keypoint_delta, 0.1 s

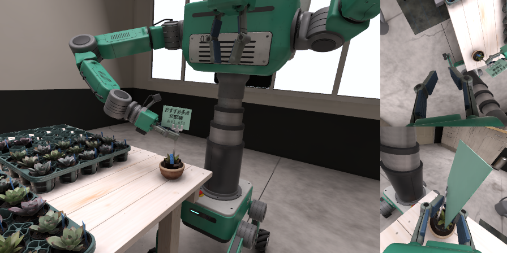R -34 204 673, 90 43 -3, -3 -2 -100, 3. L 64 -36 418, 0 100 0, -75 0 66, 29. Camera 344, 2 24 97, 100 -7 0

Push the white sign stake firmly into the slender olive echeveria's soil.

R500501500501501531499500469 L500500500
